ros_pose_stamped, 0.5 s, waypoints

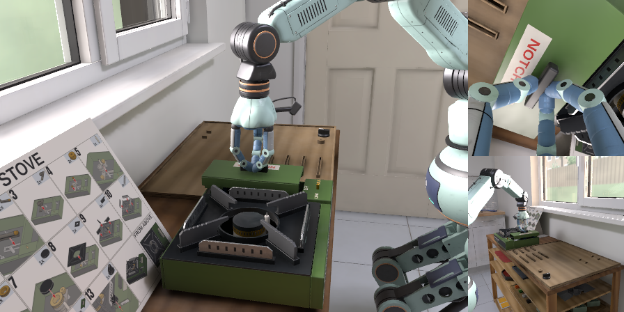R 461 373 125, 2 1 -100, 1 100 1, 4, tips 0 -17 146, 4 4 145, -6 4 145. Base. Camera 292 1243 497, 22 -90 -37, -97 -22 -3
pose: {position: {x: 0.4613, y: 0.3728, z: 0.1255}, orientation: {x: 0.005, y: 1.000, z: 0.006, w: 0.010}}
gripper: {position: 0.0041}
thumb: {thumb_x: 0.0000, thumb_y: -0.0175, thumb_z: 0.1457}
index: {index_x: 0.0041, index_y: 0.0041, index_z: 0.1455}
middle: {middle_x: -0.0055, middle_y: 0.0042, middle_z: 0.1447}
base: {forward: 0.0000, left: 0.0000, turn_left: 0.000}

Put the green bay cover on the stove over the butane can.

pose: {position: {x: 0.4613, y: 0.3728, z: 0.1155}, orientation: {x: 0.005, y: 1.000, z: 0.002, w: 0.005}}
gripper: {position: 0.0334}
thumb: {thumb_x: 0.0000, thumb_y: 0.0125, thumb_z: 0.1261}
index: {index_x: -0.0276, index_y: -0.0161, index_z: 0.1126}
middle: {middle_x: 0.0260, middle_y: -0.0148, middle_z: 0.1131}
base: {forward: 0.0000, left: 0.0001, turn_left: 0.000}
